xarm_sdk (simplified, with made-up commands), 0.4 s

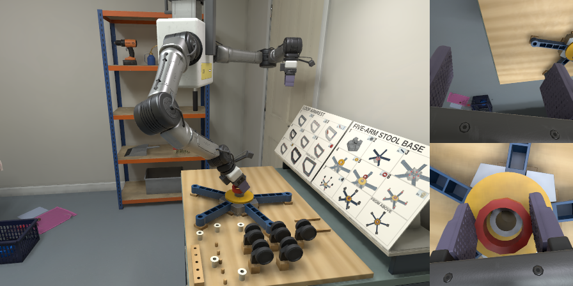R 291 -264 932, 46 37 -81, 62 -78 0, 55. L 470 130 1311, 0 0 -100, 0 -100 0, 94. Base. Camera 383 -1243 1406, -19 94 -29, 98 20 1
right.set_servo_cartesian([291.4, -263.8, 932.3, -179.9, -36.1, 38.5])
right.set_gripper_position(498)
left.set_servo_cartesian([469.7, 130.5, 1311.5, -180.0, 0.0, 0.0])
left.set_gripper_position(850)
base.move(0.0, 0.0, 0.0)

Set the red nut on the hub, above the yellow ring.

right.set_servo_cartesian([291.5, -264.5, 926.9, -180.0, -36.0, 38.5])
right.set_gripper_position(408)
left.set_servo_cartesian([469.8, 130.3, 1311.6, -180.0, 0.0, 0.0])
base.move(0.1, 0.0, 0.0)
